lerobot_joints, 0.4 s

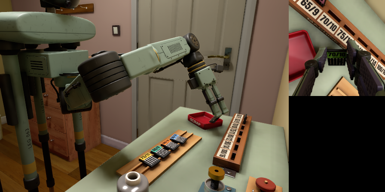R joints 42 111 -72 114 -95 95 42, 733 114 989, 51 -10 -85, 42 -84 35, 35. Torso joints 581. Base. Camera 734 -570 1226, -35 89 -29, 93 37 1
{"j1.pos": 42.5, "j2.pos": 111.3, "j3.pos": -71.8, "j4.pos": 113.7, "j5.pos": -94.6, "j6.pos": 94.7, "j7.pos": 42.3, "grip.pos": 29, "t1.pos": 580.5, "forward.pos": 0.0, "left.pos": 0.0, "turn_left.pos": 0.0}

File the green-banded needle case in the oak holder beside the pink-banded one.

{"j1.pos": 39.7, "j2.pos": 110.8, "j3.pos": -77.5, "j4.pos": 120.0, "j5.pos": -116.1, "j6.pos": 92.0, "j7.pos": 84.0, "grip.pos": 25, "t1.pos": 581.1, "forward.pos": 0.0, "left.pos": -0.2, "turn_left.pos": 0.0}
